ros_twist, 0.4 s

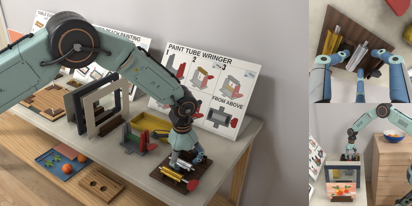R 600 -147 32, 15 3 -99, 96 25 15, 59, tips 0 -38 146, 33 19 147, -33 19 146. Base. Camera 63 -639 697, 55 66 -52, 77 -64 0

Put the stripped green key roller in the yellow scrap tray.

twist: {linear: {x: -0.002, y: 0.002, z: 0.048}, angular: {x: 0.00, y: 0.00, z: 0.00}}
gripper: {position: 0.059}
thumb: {thumb_x: 0.000, thumb_y: 0.003, thumb_z: 0.001}
index: {index_x: 0.000, index_y: 0.000, index_z: 0.000}
middle: {middle_x: 0.000, middle_y: 0.000, middle_z: 0.000}
cmd_vel: {linear: {x: 0.000, y: 0.000}, angular: {z: 0.000}}
